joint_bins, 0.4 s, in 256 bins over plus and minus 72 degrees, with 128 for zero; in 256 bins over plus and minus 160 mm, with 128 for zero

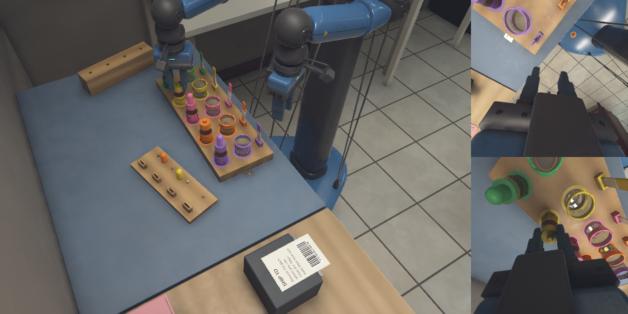R joints -28 5 94 0 -99 148, 424 -33 88, 0 0 -100, -87 50 0, 27. L joints 8 -27 133 0 -106 -69, 261 239 144, 0 0 -100, -88 -48 0, 35. Torso joints 832. Base. Camera 695 776 792, -31 -55 -77, -87 49 0

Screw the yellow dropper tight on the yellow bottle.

128 128 127 128 128 128 37 128 128 128 128 128 128 95 128 128 128 128
